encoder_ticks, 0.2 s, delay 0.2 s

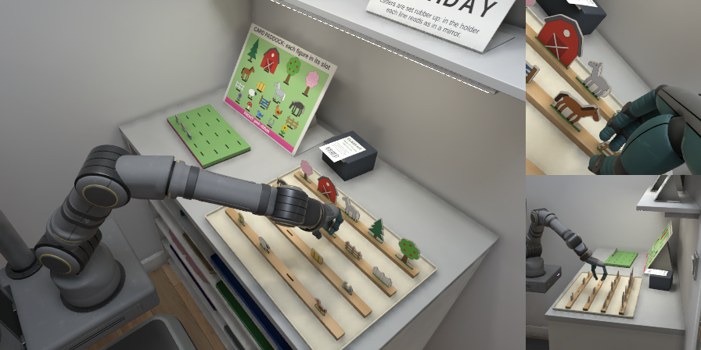R joints 46 29 8 80 33 42 -58, 532 -285 95, 9 1 -100, 100 -2 9, 15, tips 13 25 104, 18 53 105, 3 53 105. Torso joints 455. Base. Camera 110 -638 769, 43 59 -68, 80 -59 -1
2572,2375,2137,2960,2427,2529,1388,15,13,25,104,18,53,105,3,53,105,455,0,0,2048

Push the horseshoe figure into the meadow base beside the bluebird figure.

2665,2533,2129,2758,2439,2627,1298,15,13,25,105,18,53,105,3,53,105,455,0,0,2048
